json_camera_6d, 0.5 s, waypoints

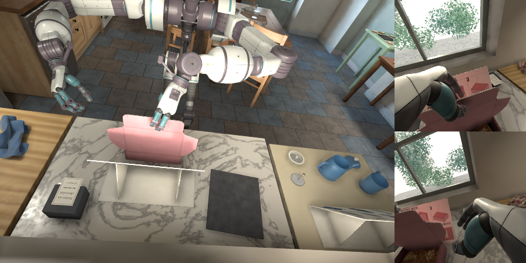R -487 -125 861, 59 65 48, -24 71 -66, 40, tips 21 27 153, 30 88 155, 6 88 154. L -166 -46 801, -53 55 64, 0 -76 65, 21, tips 22 -38 153, 30 -79 155, 6 -79 155. Base. Camera 917, 17 -64 -75
{"right": {"position": [-0.487, -0.125, 0.861], "rotation": [0.769, -0.275, -0.577, -0.244, 0.708, -0.663], "gripper": 0.040, "thumb": [0.021, 0.027, 0.153], "index": [0.030, 0.088, 0.155], "middle": [0.006, 0.088, 0.154]}, "left": {"position": [-0.166, -0.046, 0.801], "rotation": [-0.850, -0.345, -0.398, 0.002, -0.757, 0.653], "gripper": 0.021, "thumb": [0.022, -0.038, 0.153], "index": [0.030, -0.079, 0.155], "middle": [0.006, -0.079, 0.155]}, "base": [0.000, 0.000, 0.000]}

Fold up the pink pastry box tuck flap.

{"right": {"position": [-0.488, -0.125, 0.861], "rotation": [0.769, -0.275, -0.577, -0.244, 0.708, -0.663], "gripper": 0.040, "thumb": [0.022, 0.027, 0.153], "index": [0.030, 0.088, 0.155], "middle": [0.005, 0.089, 0.154]}, "left": {"position": [-0.166, -0.046, 0.801], "rotation": [-0.850, -0.346, -0.398, 0.002, -0.757, 0.653], "gripper": 0.003, "thumb": [0.022, -0.047, 0.153], "index": [0.030, -0.070, 0.155], "middle": [0.006, -0.068, 0.155]}, "base": [0.000, 0.000, 0.000]}
